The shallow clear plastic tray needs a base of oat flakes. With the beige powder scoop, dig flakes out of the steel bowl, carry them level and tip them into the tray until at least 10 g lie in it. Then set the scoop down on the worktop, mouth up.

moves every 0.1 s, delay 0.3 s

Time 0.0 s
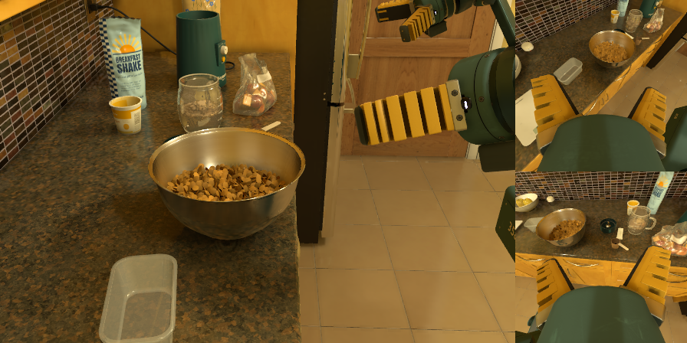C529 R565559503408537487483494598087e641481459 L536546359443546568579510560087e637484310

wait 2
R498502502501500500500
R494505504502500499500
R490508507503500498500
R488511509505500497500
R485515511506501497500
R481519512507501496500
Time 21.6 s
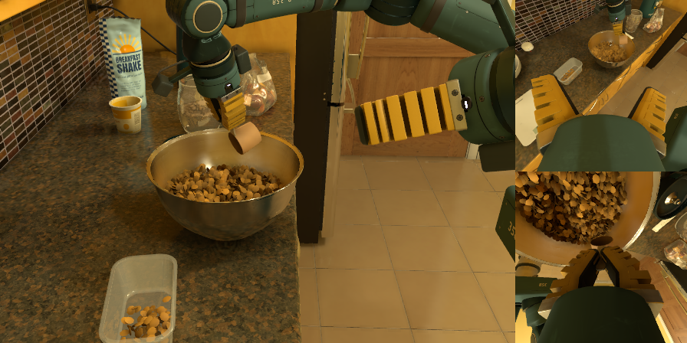C529 R489585448518595528444487582001e558537469 L536546359443546568579510560087e637484310

R497523498493500511500
R497516497492500513500
R496512497492500513500
R495510497491500513500
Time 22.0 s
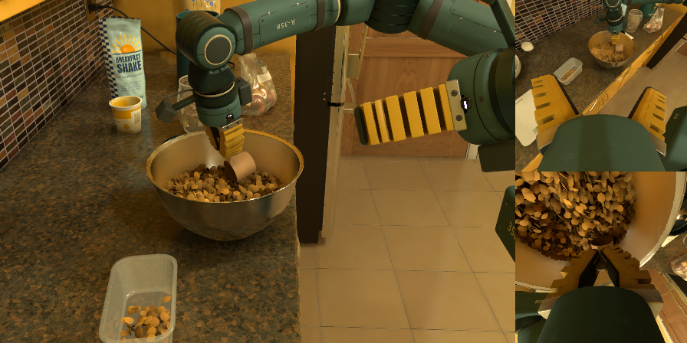C529 R488597447508597522445486582001e558541474 L536546359443546568579510560087e637484310

R494509497491500513500
R493507497491500513500
R494506497491500514500
R494505497491500515500
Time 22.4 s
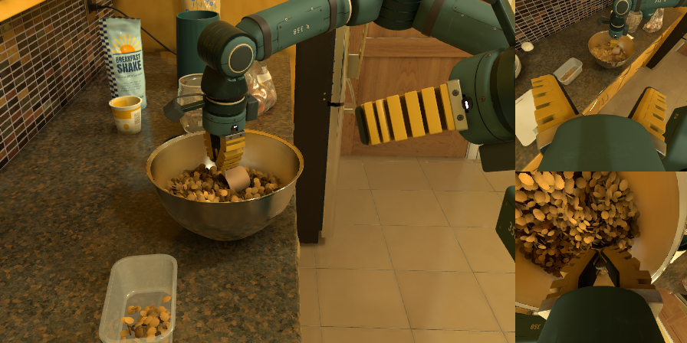C529 R486602446489599510447486584001e563542482 L536546359443546568579510560087e637484310

R494503497490500515500
R494502497489500516500e516507521
R495501497489499517500e517509522
R496500498489499518500e517509521
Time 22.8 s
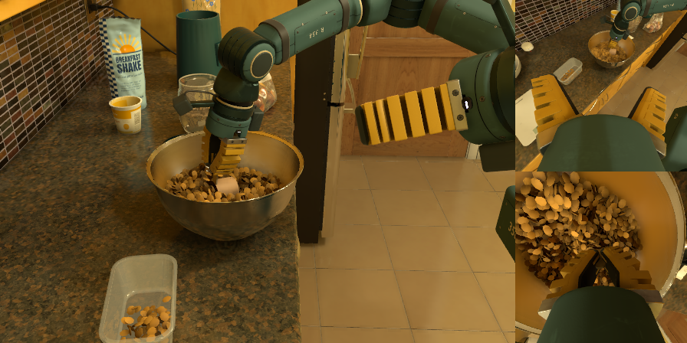C529 R484604444470595498450486586001e568543489 L536546359443546568579510560087e637484310

R497498499489500518500e517508519
R497497499489501517500
R498495499490500517500
R499493499491501517500e515517517
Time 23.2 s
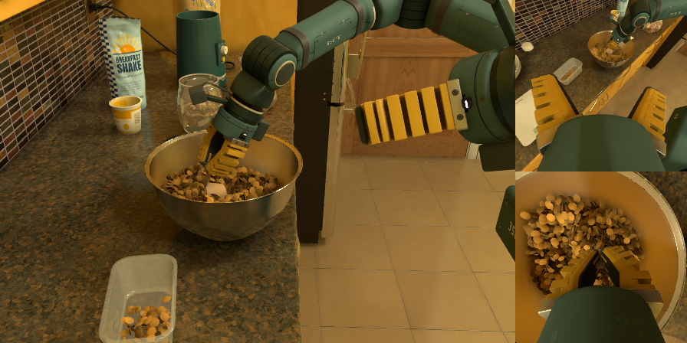C529 R482604443448584484453488587001e574545498 L536546359443546568579510560087e637484310

R500490499491502517500
R501486498491502518500
R502483498492503518500
R502482498493505518500
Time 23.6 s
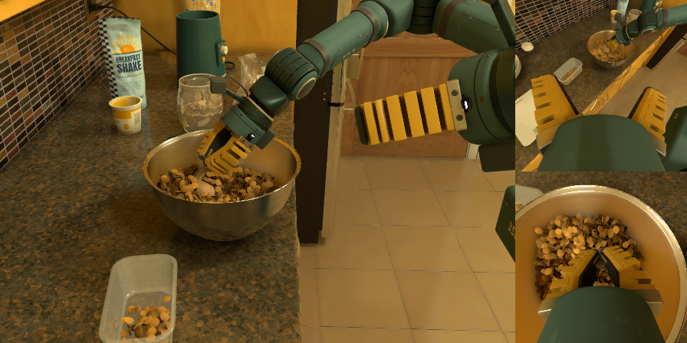C529 R482601443429566474457490590001e581550505 L536546359443546568579510560087e637484310

R502482497493507517500
R502482497493508517500
R501483497494509517500
R501486495493510516500
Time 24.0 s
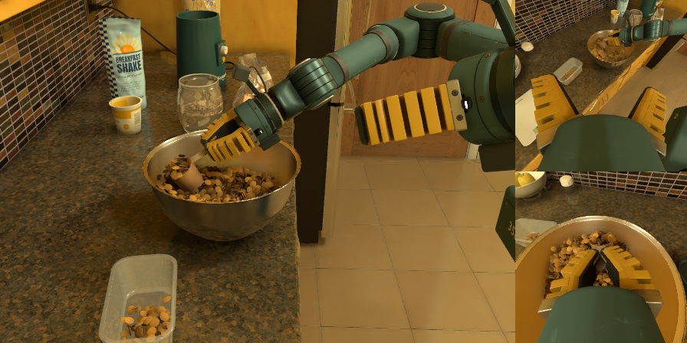C529 R483593442412539472466491594001e588570512 L536546359443546568579510560087e637484310

R500488494493510515500e498558484
R499489493493510515500e496555479
R498490490493509514500e493548475
R497491480495506511500
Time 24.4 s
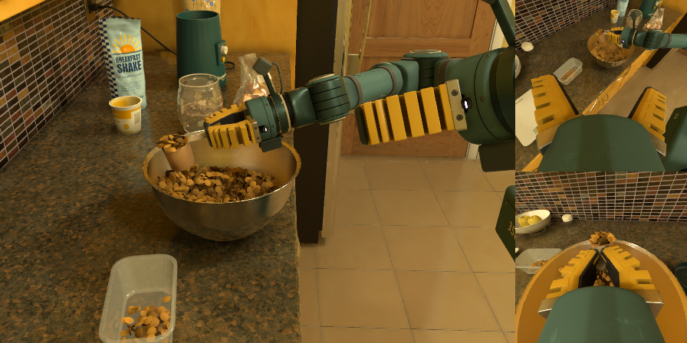C529 R484587440404518481479494598001e589587510 L536546359443546568579510560087e637484310

R496492468497503507500
R496492458
R496493452500499501500
R496493450500498500500
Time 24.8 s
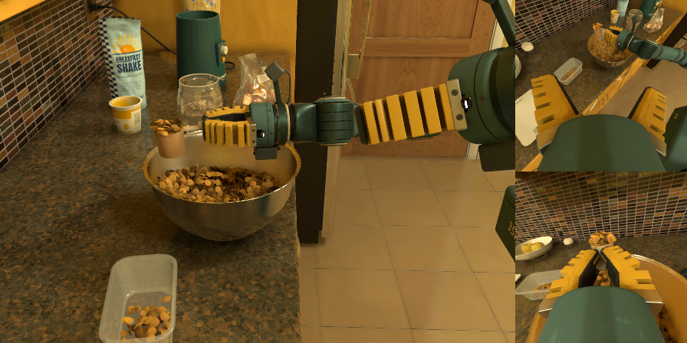C529 R483582432400498491491500600001e583608498 L536546359443546568579510560087e637484310

R496493451500498500500
R496495451500498500500e471488472
R496498453500498500500e473483475
R497510458500498500500
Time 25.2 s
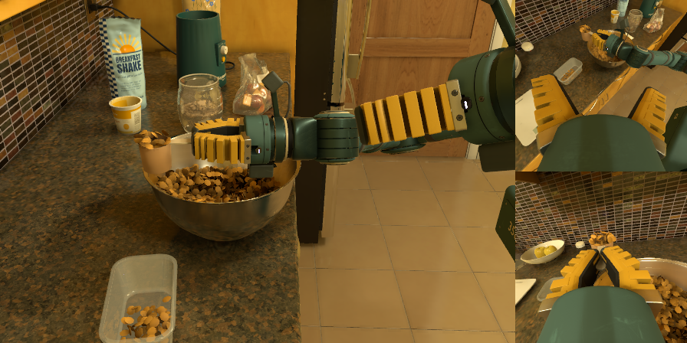C529 R481579413401497489489501599001e574608488 L536546359443546568579510560087e637484310

R497525464501498500500e488501479
R497535470501498500500e492503483
R498538474500498500500e494502486
R499534478500498500500e494499489
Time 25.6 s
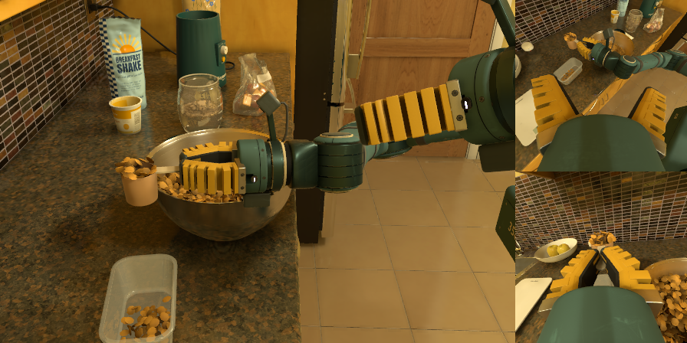C529 R480581394401497486486501599001e563604476 L536546359443546568579510560087e637484310

R499524485500498500500e496500491
R499512493
hold
hold
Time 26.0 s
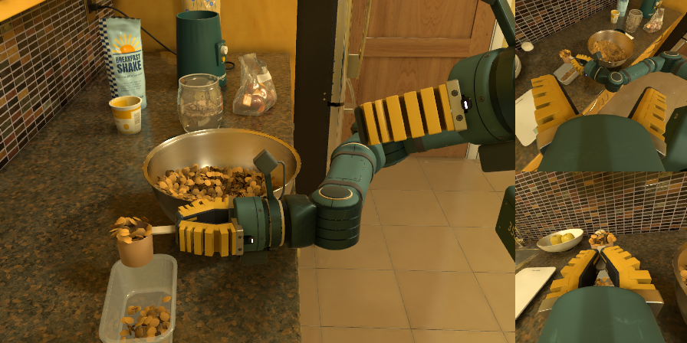C529 R479596384401496484484500599001e560605470 L536546359443546568579510560087e637484310

R500500500
hold
hold
R500500501507499496500
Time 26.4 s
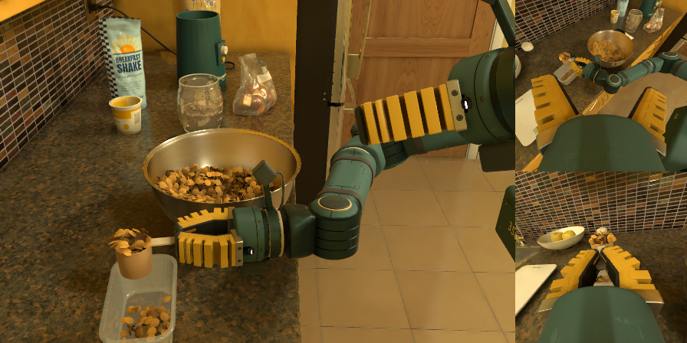C529 R479598382402497483483500599001e559605468 L536546359443546568579510560087e637484310

R500500501513498492500
R499499501515498490500
R499500501516498490500
R499500500516498490500
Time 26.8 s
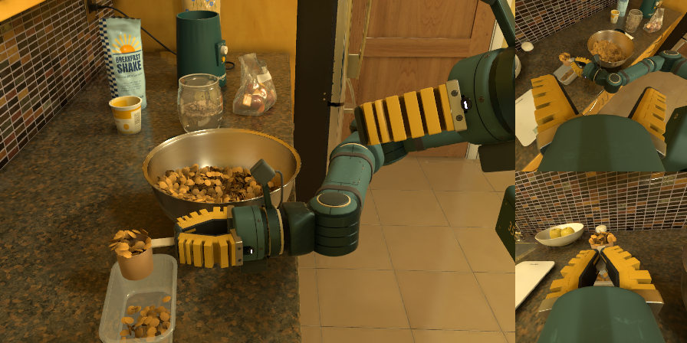C529 R478598383402502482482494598001e559604469 L536546359443546568579510560087e637484310

R499500499516498490500
R498500499516498490500
R498500499517497491500
R498500499524494496500
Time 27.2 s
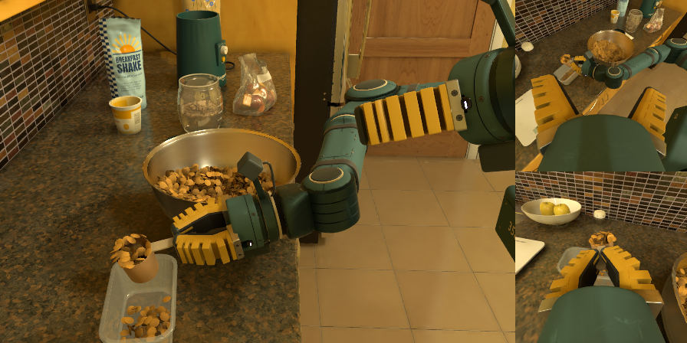C529 R478598383404522482476472593001e554587471 L536546359443546568579510560087e637484310

R499500500533490502500
R500499500540486506500e497458495
R500499500544484507500
R501500500546483507500
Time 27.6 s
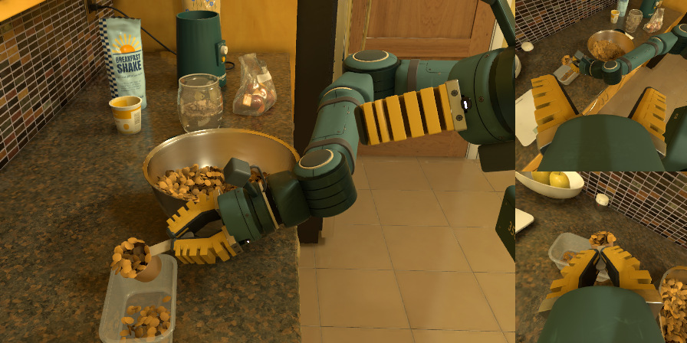C529 R477598382407533484468448579001e552576469 L536546359443546568579510560087e637484310

R500499500547483508500
R500500500547483508500e502460484
R500500500547483507500
R500500500547483507500
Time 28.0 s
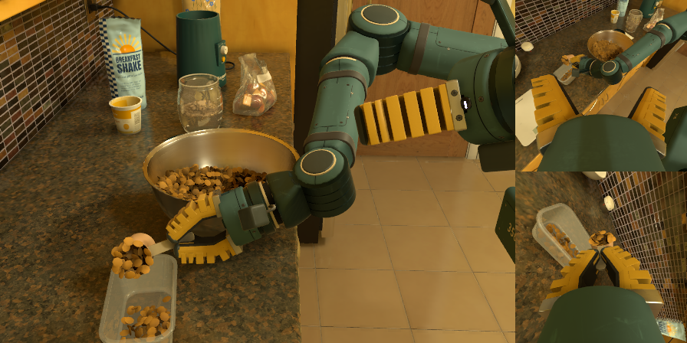C529 R477598382407533484465407512001e551552464 L536546359443546568579510560087e637485310

R500500500547483508500
R500499500548483508500e506470476
R500500500546484507500
R500500500538487506500
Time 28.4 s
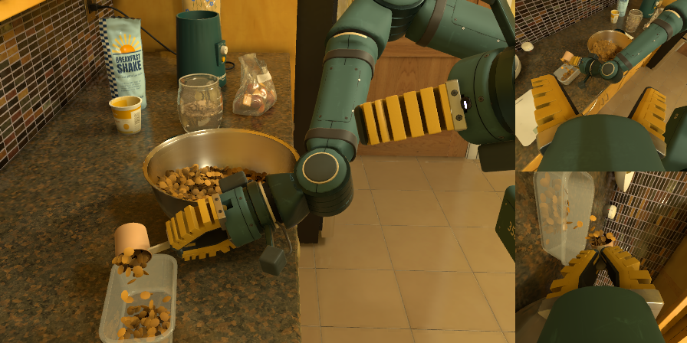C529 R477598382407533484483422441001e553536455 L536546359443546568579510560087e637484310

R500499500528491505500
R500500500517494502500
R500500500509496501500
R500501500504499500500
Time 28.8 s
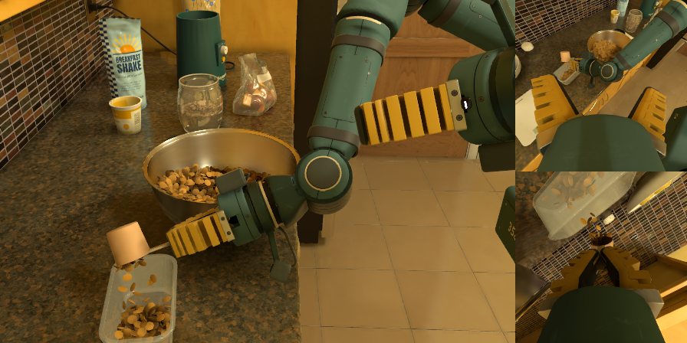C529 R477598382407533484503465406001e555527446 L536546359443546568579510560087e637484310

R501501499499501500500
R500500499486505498500
R500500500471510495500e495516519
R500500501460514493500
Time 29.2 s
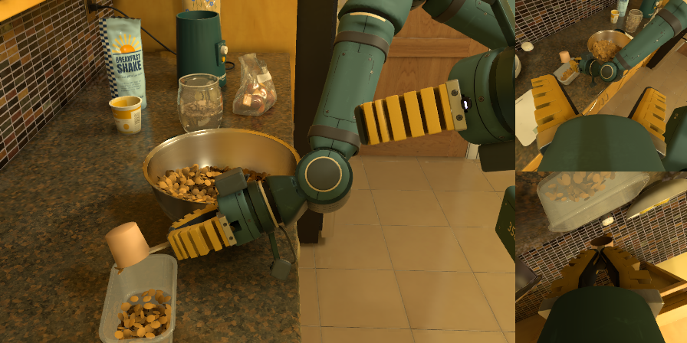C529 R477598382407534485506473404001e556526444 L536546359443546568579510560087e637484310

R500500501453517493500
R500500500450518492500
R500500500450518492500e494537526
R500500500450518492500
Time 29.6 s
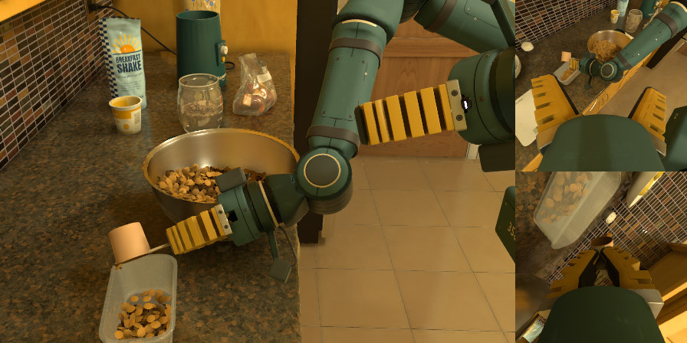C529 R477598382407534484488434426001e554531451 L536546359443546568579510560087e637484310

R500499501453517493500
R502492504470514493500
R504484508490510492500
R506476511498510489500e506476501
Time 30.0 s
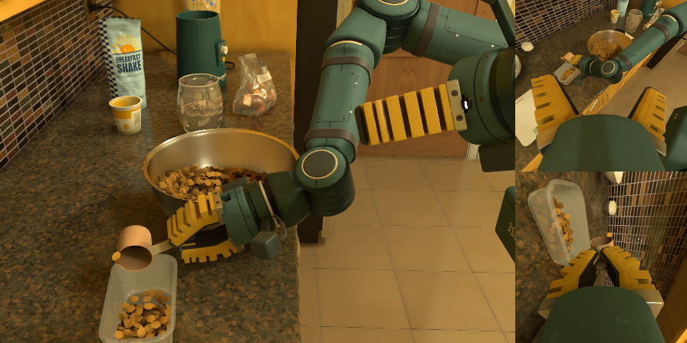C529 R477598382407534484466406496001e551546461 L536546359443546568579510560087e637484310

R507471514500511486500e508472500
R507469516500512485500
R507469516499513485500
R507471515499513485500
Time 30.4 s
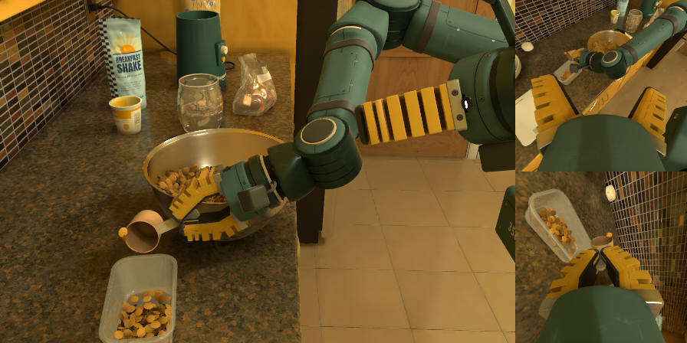C529 R479590386411544493455413519001e553546465 L536545359443546568579510560087e637484310

R506474517499513484500
R507485521499512484500
R508495524499512485500e503496504
R508500525499513486500
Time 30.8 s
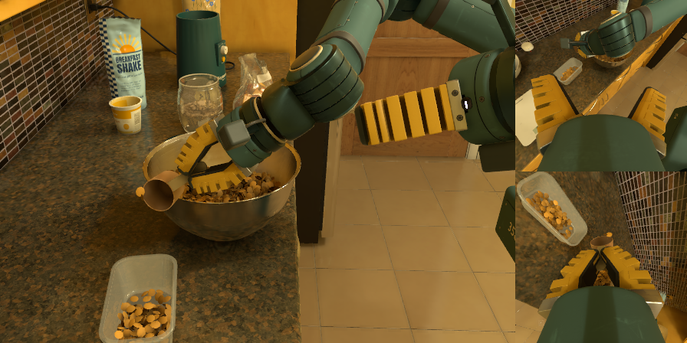C529 R482577393423563508442425530001e557534464 L536546359443546568579510560087e637484310

R507502525499513485500
R506503526499512485500
R506504527499512485500
R507504528499513485500
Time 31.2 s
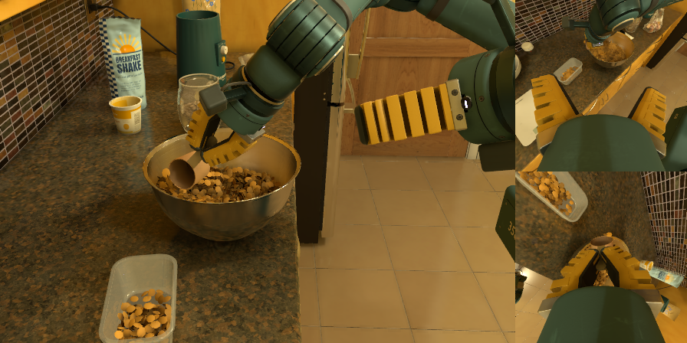C529 R486575404441579520433439543001e559530465 L536546359443546568579510560087e637484310

R506504527499513485500
R505505527499512485500e498508504
R506506528499512485500
R506506530500513485500
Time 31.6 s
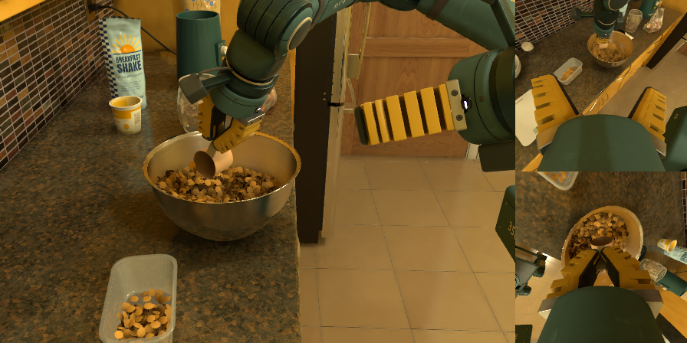C529 R489576417468591527431458558001e559531467 L536546359443546568579510560087e637484310

R505506530500513485500
R505507530499512485500
R505508529499512486500e500501500
R505507526499511488500e500496497
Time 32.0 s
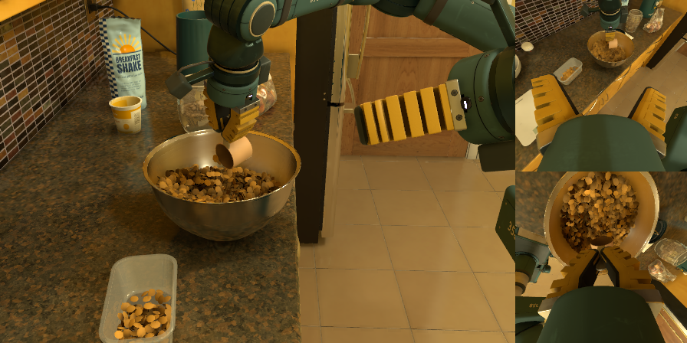C529 R491579428491595530434472570001e559533469 L536546359443546568579510560087e637484310

R504504519500508491500e500495496
R502502510500504495500e499498497
hold
hold
